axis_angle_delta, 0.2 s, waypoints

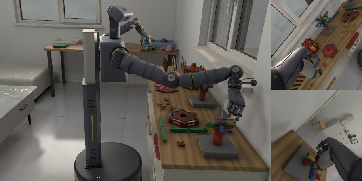R 565 -649 185, -20 2 -98, -12 -99 0, 31, tips 15 15 124, 15 78 125, 7 44 67, -10 41 58, -22 41 53. L 340 399 331, -1 0 -100, -83 56 0, 21, tips 15 -22 124, 15 -72 125, 7 -44 74, -10 -40 66, -22 -39 59. Base. Camera -74 -1596 694, 16 92 -35, 99 -16 3

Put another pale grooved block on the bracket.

right position: 0.6 0.9 3.5; rotation: 0.04 -0.10 0.99 7.1; gripper: 3.5; thumb: 0.0 -0.2 0.0; index: 0.0 0.2 0.0; middle: 0.0 0.0 0.6; ring: 0.0 -0.1 0.5; little: 0.1 0.0 0.4
left position: -0.1 0.1 0.0; rotation: -0.07 0.09 0.99 0.6; gripper: 2.0; thumb: 0.0 0.1 0.0; index: 0.0 0.0 0.0; middle: 0.0 0.0 0.0; ring: 0.0 0.0 0.0; little: 0.0 0.0 0.0
